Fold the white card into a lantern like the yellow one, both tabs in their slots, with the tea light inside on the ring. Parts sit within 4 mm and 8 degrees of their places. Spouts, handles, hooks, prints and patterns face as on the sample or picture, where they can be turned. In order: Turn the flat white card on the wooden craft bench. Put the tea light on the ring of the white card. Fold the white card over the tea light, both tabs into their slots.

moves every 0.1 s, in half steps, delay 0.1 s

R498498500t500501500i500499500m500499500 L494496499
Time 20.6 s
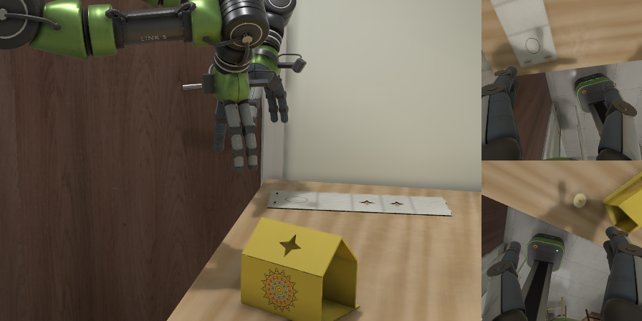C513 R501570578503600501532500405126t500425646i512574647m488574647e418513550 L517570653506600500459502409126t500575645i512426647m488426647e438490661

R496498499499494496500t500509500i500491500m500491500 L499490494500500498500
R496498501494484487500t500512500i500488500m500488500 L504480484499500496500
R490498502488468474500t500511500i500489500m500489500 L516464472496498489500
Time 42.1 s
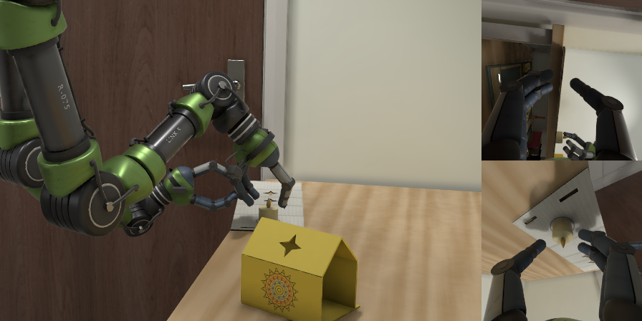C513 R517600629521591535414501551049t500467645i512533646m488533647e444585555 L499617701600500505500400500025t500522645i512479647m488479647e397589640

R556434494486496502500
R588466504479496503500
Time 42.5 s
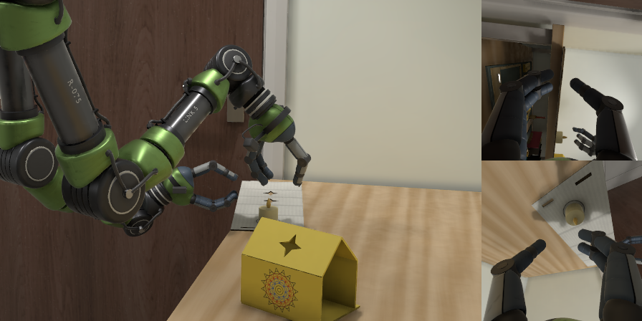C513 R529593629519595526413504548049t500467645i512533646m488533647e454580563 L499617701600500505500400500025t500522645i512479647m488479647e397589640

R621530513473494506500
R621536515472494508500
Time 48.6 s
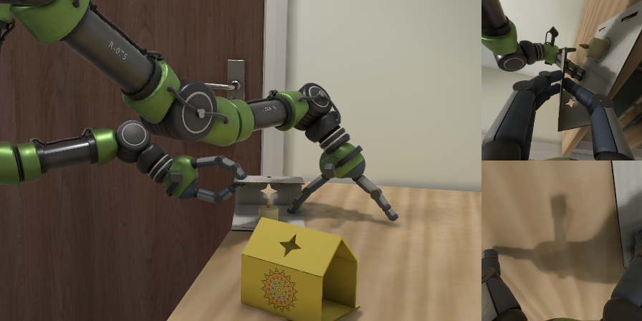C513 R556616641504600499407504535126t500398628i512602628m488603628e478553585 L503600647599499485500599490000t500508644i512494646m488494646e368585627

hold
hold
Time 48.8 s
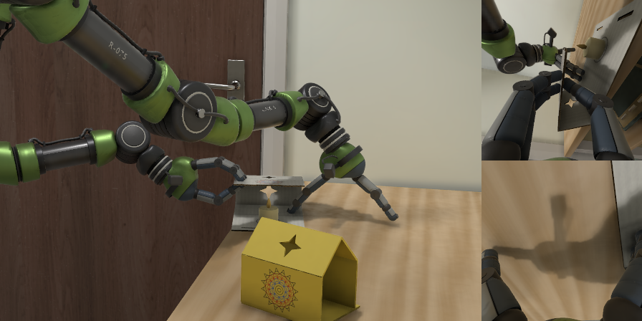C513 R556616641504600499406504535126t500398628i512602629m488602629e478554585 L503600647599499485500600490000t500508644i512494646m488494646e368585627

Rm500496503
L500496502492500501500
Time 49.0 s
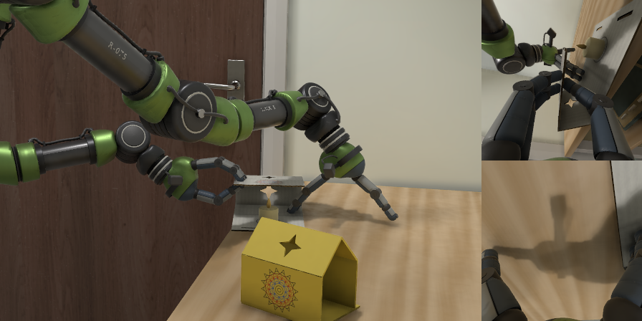C513 R556616641504600499406504535126t500398628i512602629m488602629e478554585 L503600647599499485500600490000t500508644i512494646m488494646e368585627

L499490508480498501500
L499482518465496503500
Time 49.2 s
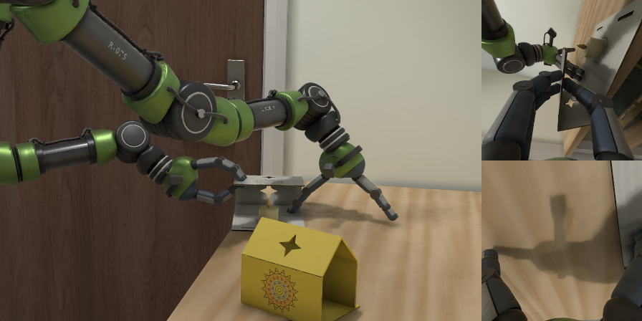C513 R556616641504600499406504535126t500398628i512602629m488602628e478554585 L503599648599498485499599484000t500508644i512494646m488494646e368585627

Ri500501499m500496503 L500474528451498503500
L500470536441498503500
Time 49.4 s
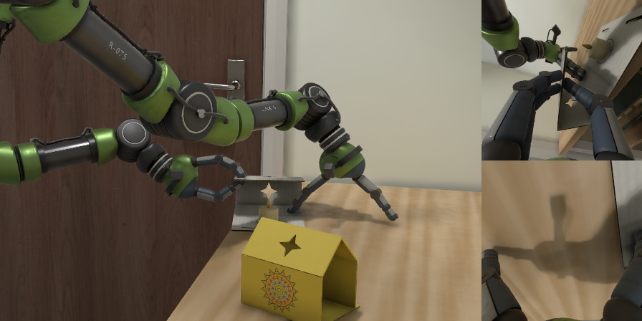C513 R556616641504600499407504535126t500398628i512602628m488603628e478554585 L504597650599497487499596471000t500508644i512494646m488494646e370585626

L501470543435500502500
R497508495 L502474541439500503500
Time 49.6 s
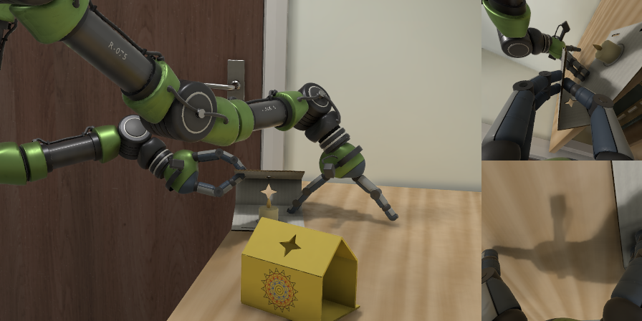C513 R556616641504600499407504535126t500398628i512602628m488603628e478554585 L504594654599495488498589454000t500508644i512494646m488494646e373586625

R497500495 L500482536447500502500
R497492495 L500488526464500500500
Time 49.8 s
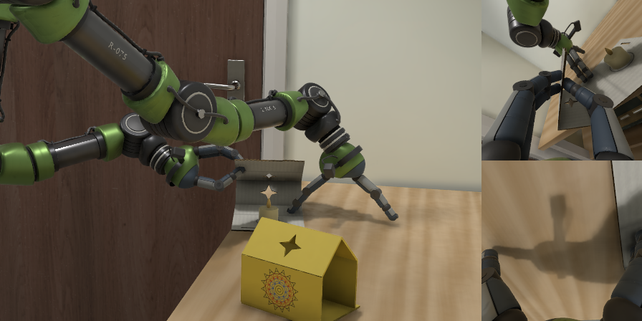C513 R556616641505600499407505535126t500398628i512602629m488602628e478554585 L504593656599494488498583444000t500508644i512494646m488494646e377587625

R497482495 L500494514480500501500
R497476479
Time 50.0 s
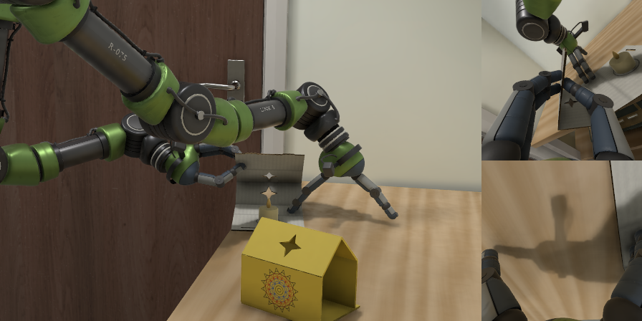C513 R556615640506600498407506536126t500398628i512602629m488601629e477555585 L504593658599494489498578437000t500508644i512494646m488494646e378587625

R495476453 L498498500
R494480432499498496500i500501499m500502499
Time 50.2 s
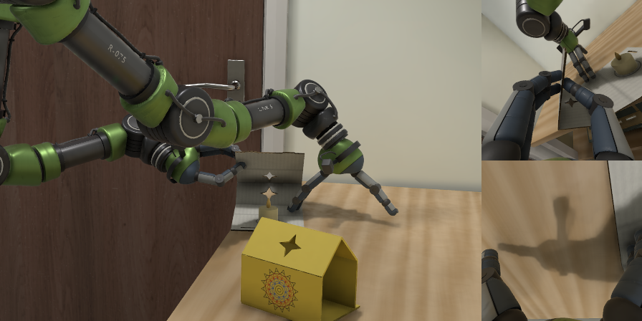C513 R556613637508600497407508536126t500398628i512602629m488599631e476557583 L504593658599494489498577436000t500508644i512494646m488494646e379587625

R494488424m500503498
R495494439m500503498
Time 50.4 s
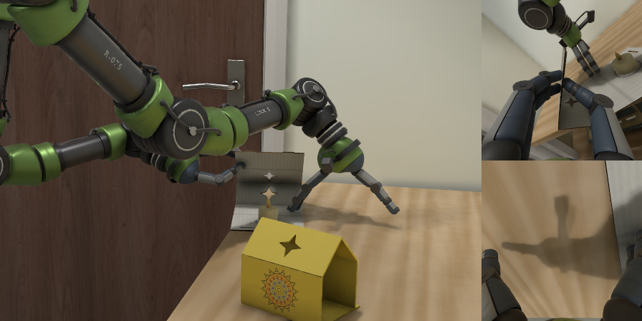C513 R555612631508600497407509535126t500398628i512602629m488601630e474562578 L504592658599494489498577436000t500508644i512494646m488494646e379587625

R496498461500498500500
hold
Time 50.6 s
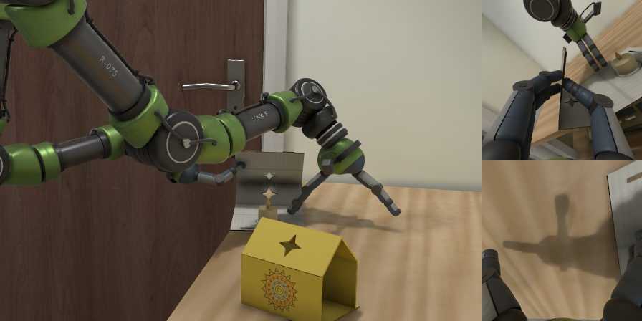C513 R555612628508600497407509535126t500398628i512602629m488602629e472565576 L504592658599494489498577436000t500508644i512494646m488494646e379587625

hold
hold
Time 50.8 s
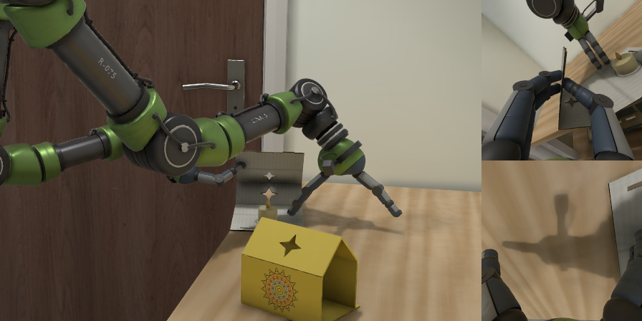C513 R555612627508600497406509534126t500398628i512602629m488602629e472565575 L504593658599494489498577436000t500508644i512494646m488494646e379587625

hold
R495508493500502500500
R494518489500504500500 L499498496502502500500
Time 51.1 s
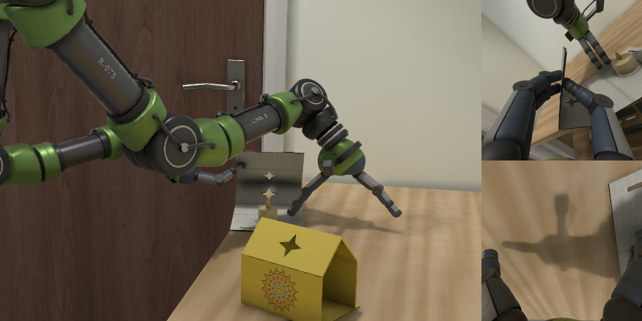C513 R555612627508600497407509534126t500398628i512602629m488602629e472566575 L504593658599494489498577436000t500508644i512494646m488494646e379587625

R494526489 L498498490512502500500
R497526491 L499496482529504498500
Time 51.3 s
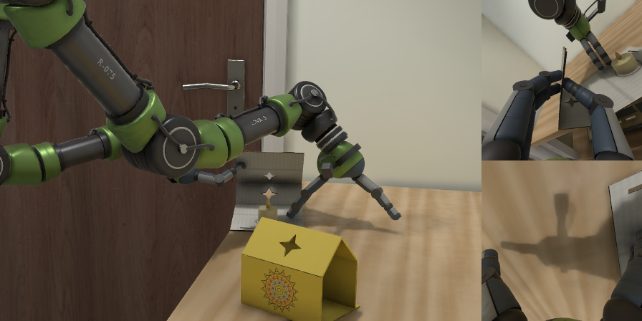C513 R555614626508600497407509536126t500398628i512602629m488602629e472566574 L504592658599494488498578437000t500508644i512494646m488494646e378587625

R499518496500502500500 L497492467551504498500
L497488457567502496500
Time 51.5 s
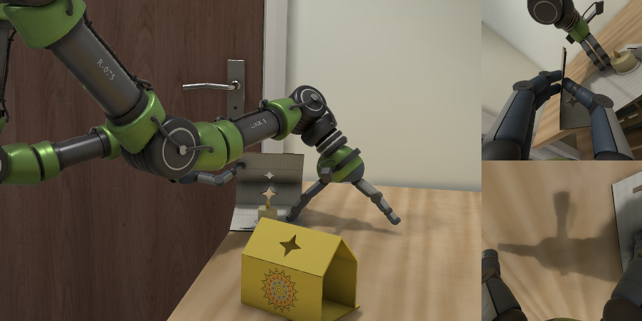C513 R555615626507600497407508536126t500398628i512603628m488604628e472566574 L504592655599495486497587451000t500508644i512494646m488494646e377587625

L496488447580502496500
Rm500498501 L497488443586500495500
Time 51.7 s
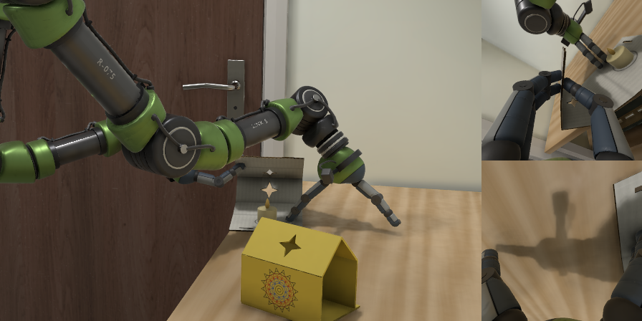C513 R555616626506600498407507537126t500398628i512603628m488604627e472566574 L503591651599497485498596471000t500508644i512494646m488495646e373586625

L495490439588500495500
Ri500499501m500497502 L496490437588500495500
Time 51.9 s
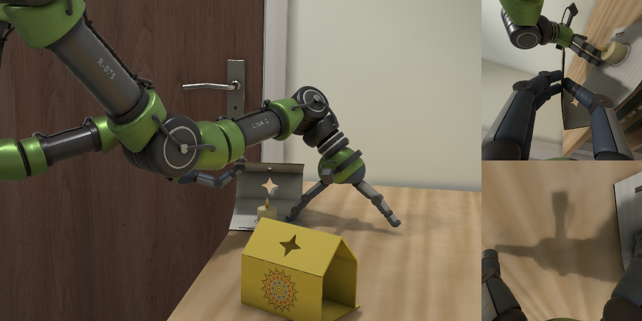C513 R555616626506600498407507536126t500398628i512603628m488603628e472566574 L503591646599500485499600495000t500508644i512493646m488495646e368585627

L496492437588500493500
L496496435588500493500
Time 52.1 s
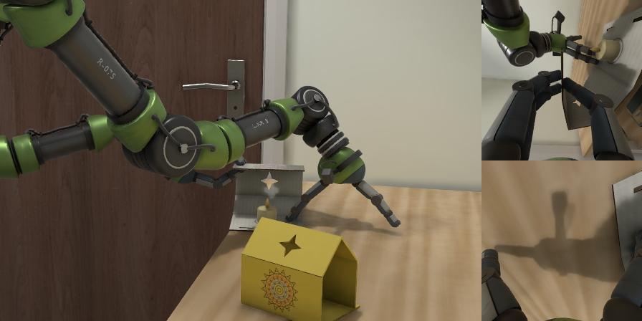C513 R555616626506600498407506536126t500398628i512603628m488603628e472566574 L503591642599502485500599513000t500508644i512493646m488496646e364584631

L495500428590500494500t500475485i500525486
L494502422590500494500
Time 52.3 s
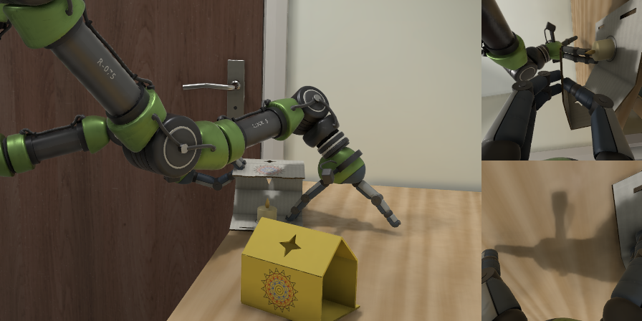C513 R555616626506600498407506536126t500398628i512603628m488603628e472566574 L503591637599505485501593537000t500508644i512493647m488496646e362583636

L494506424590500494500
L495514430590500494500m500518490
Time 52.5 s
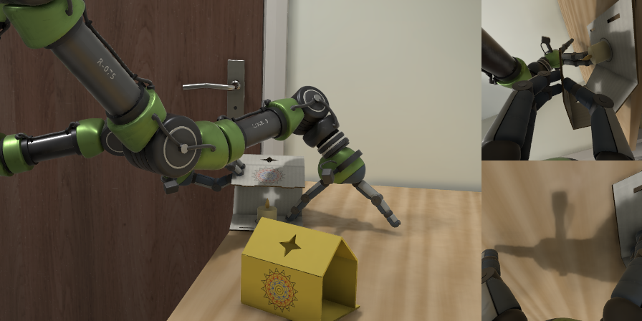C513 R555616626506600498407506536126t500398628i512603628m488603628e472566574 L502592630599507486502581558000t500508644i512493647m488496645e363583643

L497520443590500492500
L497526455590500492500
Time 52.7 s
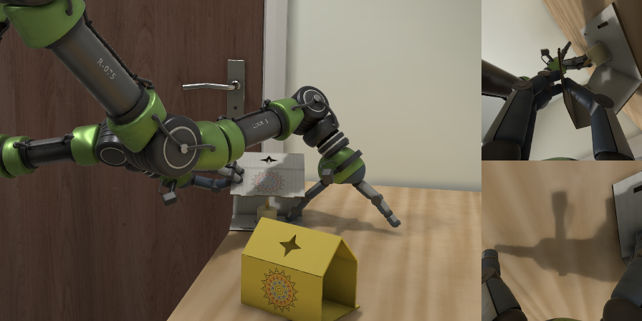C513 R555616626506600498407506536126t500398628i512603628m488603628e472566574 L502594624599509489504560580000t500508644i512492647m488497645e366584648

Ri500498501 L497528469590500492500
L497530477590500494500
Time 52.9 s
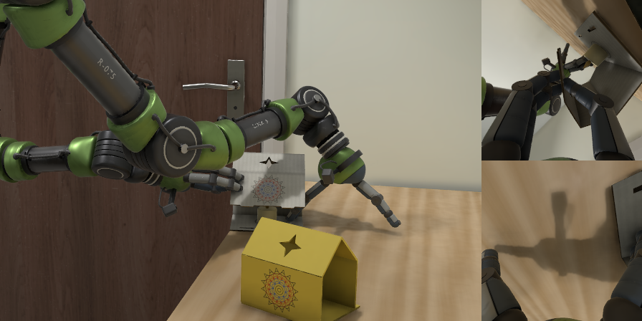C513 R555616626506600498407506536126t500398628i512602629m488603628e472566574 L502597622599510491505538592000t500508644i512492647m488497645e368584650

L498528484588500493500
L498528490586500495500
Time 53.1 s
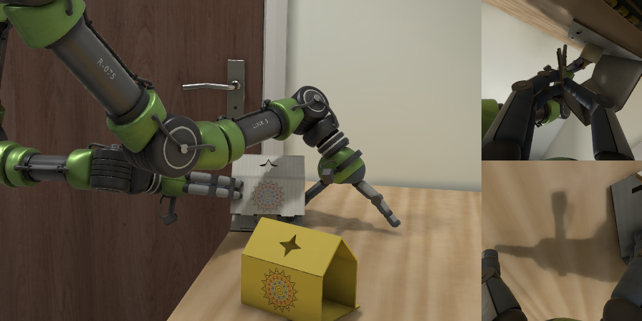C513 R554616626506600498407506536126t500398628i512601629m488602629e472566574 L502600621599511493505515599000t500508644i512492647m488497645e371585651

L497522491572500495500i500527485m500516491
L499516496555500496500
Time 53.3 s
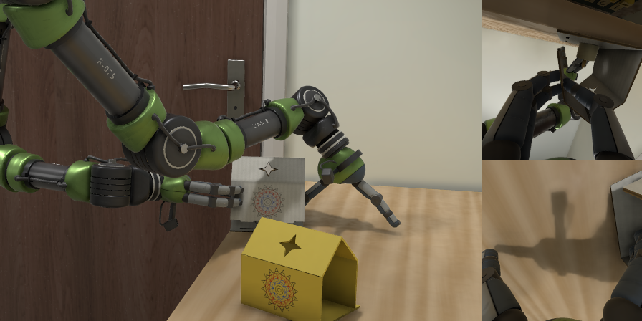C513 R554616626506600498407506536126t500398628i512601629m488602629e472566574 L502601621599511495505498600000t500508644i512492647m488497645e373585651

L499508496535500497500
Ri500501500
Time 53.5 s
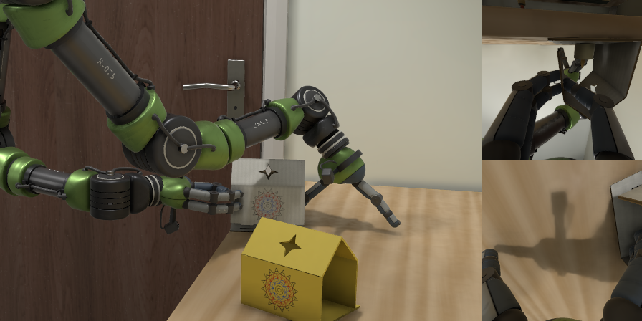C513 R554616626506600498407506536126t500398628i512601629m488602629e472566574 L502602620599511496506487599000t500508644i512492647m488497645e373586650

hold
L498500500
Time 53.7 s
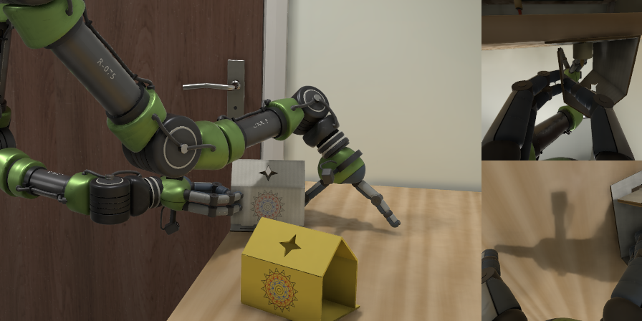C513 R555616626506600498407506536126t500398628i512603628m488602628e472566574 L502602620599511496505484599000t500508644i512492647m488497645e374586650

hold
Ri500499500
L498500498
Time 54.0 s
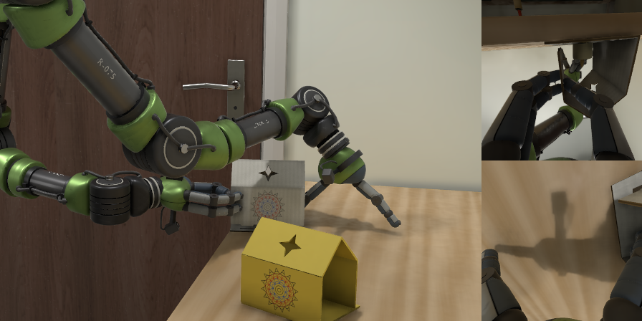C513 R555616626506600498407506536126t500398628i512603628m488602628e472566574 L502602620599511496506484599000t500508644i512492647m488497645e374586650

L497502493504500499500
Ri500499501 L498504490506500499500
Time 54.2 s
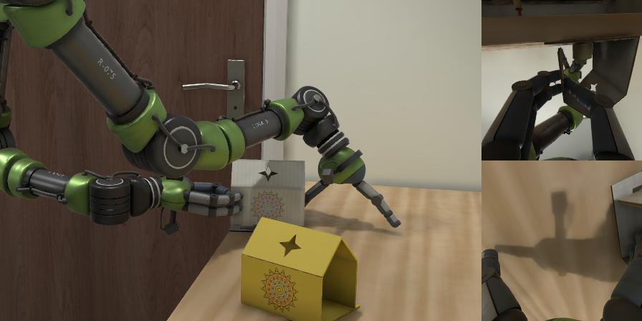C513 R555616626506600498407506536126t500398628i512602628m488602628e472566574 L502603620599511496505484598000t500508644i512492647m488497645e374586650

Ri500499500 L498506488506500499500
L498506490
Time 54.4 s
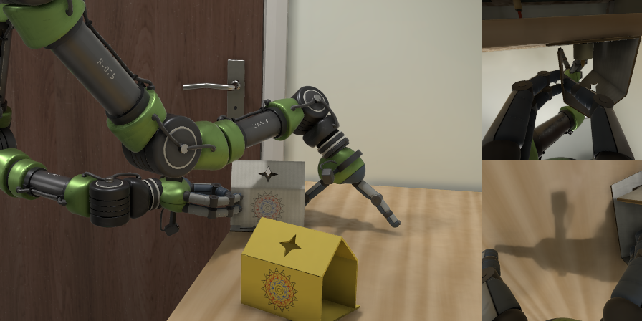C513 R554616626506600498407506536126t500398628i512602629m488602628e472566574 L502603619599511496505482598000t500508644i512492647m488497645e374586650

L499506494
L498504500
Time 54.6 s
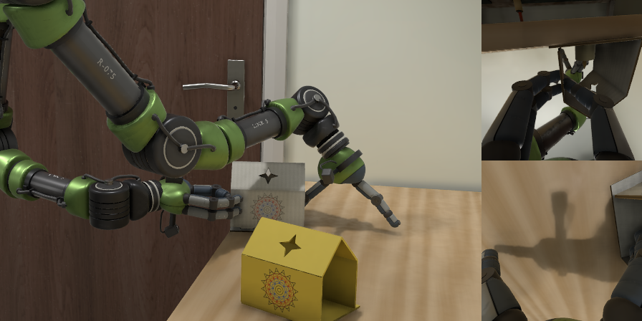C513 R554616626506600498407506536126t500398628i512601629m488602629e472566574 L502604619599510496505481598000t500508644i512492647m488496645e375586650

L499504506
L498502510
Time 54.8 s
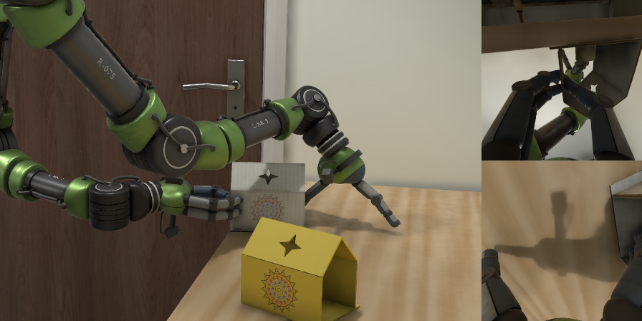C513 R554616626506600498407506536126t500398628i512601629m488602629e472566574 L502604619599510496505481598000t500508644i512492647m488496645e375586650

Ri500501499 L498504512
hold
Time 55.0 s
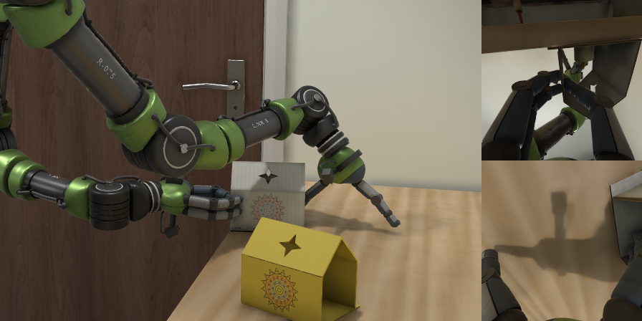C513 R554616626506600498407506536126t500398628i512601629m488602629e472566574 L502604620599510496505481598000t500508644i512493647m488496646e374586650

L498502502
Ri500501499 L499502494
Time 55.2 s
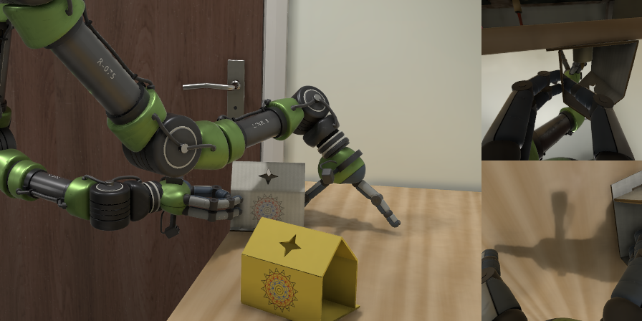C513 R555616626506600498407506536126t500398628i512602629m488602629e472566574 L502604620599510496506481598000t500508644i512493647m488496646e374586650

L498502490
Ri500501499
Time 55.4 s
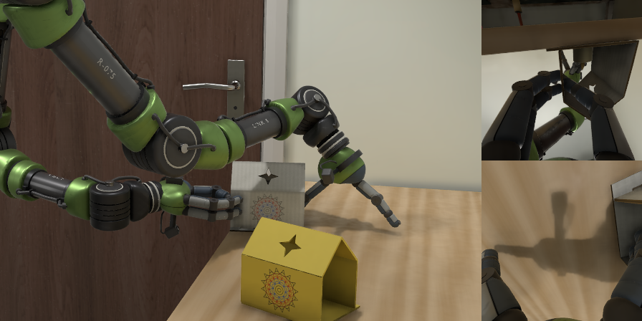C513 R554616626506600498407506536126t500398628i512602629m488602629e472566574 L502604620599510497505481598000t500508644i512493647m488496646e374586650

Rm500499500 L498502498
Ri500501499 L500504502502500500500
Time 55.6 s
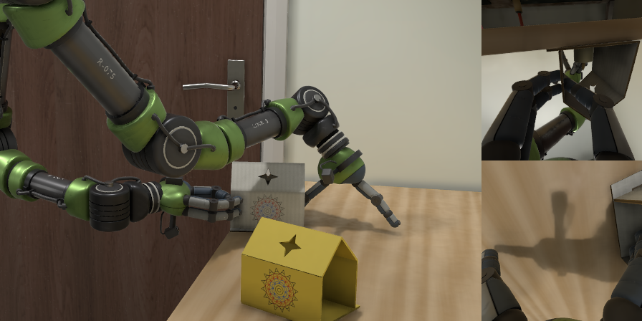C513 R554616626506600498407506536126t500398628i512602629m488602629e472566574 L502604620599510497505481598000t500508644i512493647m488496646e374586650

L499508504
Rm500500501 L498512502
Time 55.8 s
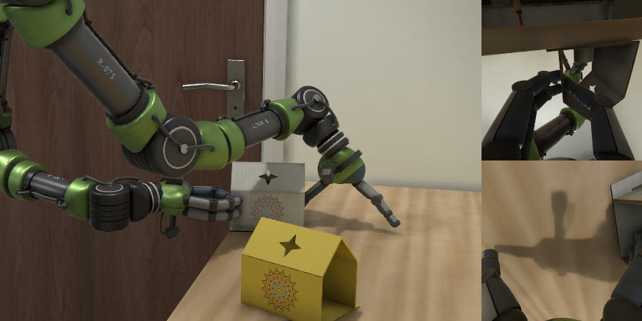C513 R554616626506600498407506536126t500398628i512602629m488601629e472566574 L502604620599510497505481598000t500508644i512493647m488496646e374586650

Rm500501500 L498514502
L498514500
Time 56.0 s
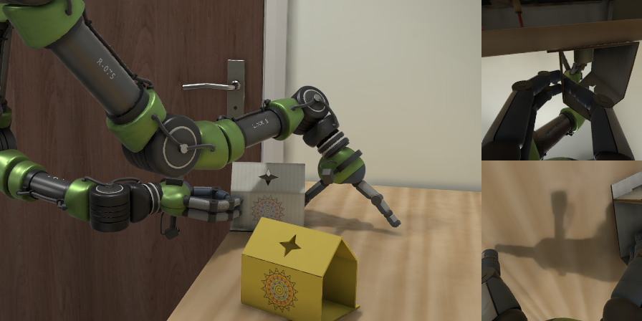C513 R555616626506600498407507537126t500398628i512603628m488604628e472566574 L502605620599510496505481598000t500508644i512493646m488496646e374586650

Rm500498501 L498516500
L498512500
